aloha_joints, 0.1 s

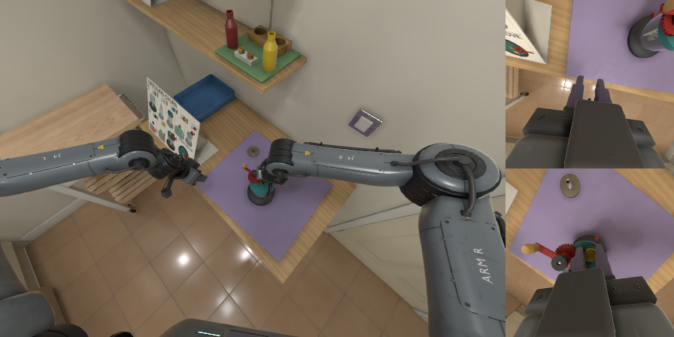R joints 91 15 -109 99 -64 -24 161, 511 -14 1047, 38 8 -92, 20 -98 0, 23. L joints 96 60 -112 120 -57 -13 112, 455 247 1065, 26 -17 -95, -55 -83 0, 24. Torso joints 650. Base. Camera 221 8 1681, 43 6 -90, 13 -99 0
[1.670, 1.051, -1.955, 2.092, -0.992, -0.225, 1.952, 0.26, 1.593, 0.256, -1.907, 1.728, -1.114, -0.412, 2.805, 0.24, 0.650, 0.000, 0.000, 0.000]

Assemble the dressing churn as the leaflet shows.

[1.670, 1.051, -1.955, 2.092, -0.992, -0.225, 1.952, 0.26, 1.583, 0.254, -1.911, 1.722, -1.106, -0.419, 2.798, 0.00, 0.650, 0.000, 0.000, 0.000]
